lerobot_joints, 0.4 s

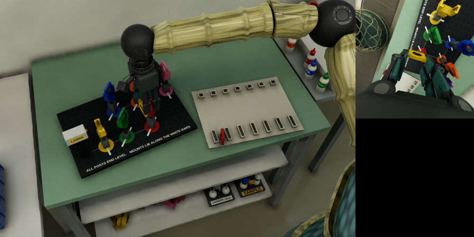R joints 120 15 77 89 119 87 -19, 705 121 1018, -1 -1 -100, 100 0 -1, 40. Torso joints 460. Camera 82 354 1849, 51 -27 -81, -49 -87 -1
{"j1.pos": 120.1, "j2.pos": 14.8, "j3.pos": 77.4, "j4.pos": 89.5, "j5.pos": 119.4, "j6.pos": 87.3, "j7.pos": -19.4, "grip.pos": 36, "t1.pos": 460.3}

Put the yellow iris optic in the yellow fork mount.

{"j1.pos": 117.9, "j2.pos": 3.5, "j3.pos": 77.5, "j4.pos": 75.5, "j5.pos": 119.5, "j6.pos": 87.8, "j7.pos": -20.3, "grip.pos": 33, "t1.pos": 460.3}
